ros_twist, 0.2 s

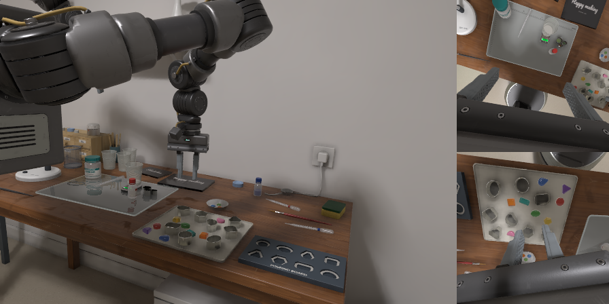R 479 -196 939, -1 0 -100, -48 88 0, 31. L 425 201 1161, 25 7 -97, 28 -96 0, 110. Base. Camera -191 -743 1209, 83 51 -22, 54 -84 6

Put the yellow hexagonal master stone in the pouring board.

right_twist: {linear: {x: 0.049, y: 0.101, z: -0.207}, angular: {x: -0.03, y: -0.02, z: 0.14}}
right_gripper: {position: 0.031}
left_twist: {linear: {x: 0.000, y: 0.000, z: 0.000}, angular: {x: 0.00, y: 0.00, z: 0.00}}
left_gripper: {position: 0.110}
cmd_vel: {linear: {x: 0.000, y: 0.000}, angular: {z: 0.00}}
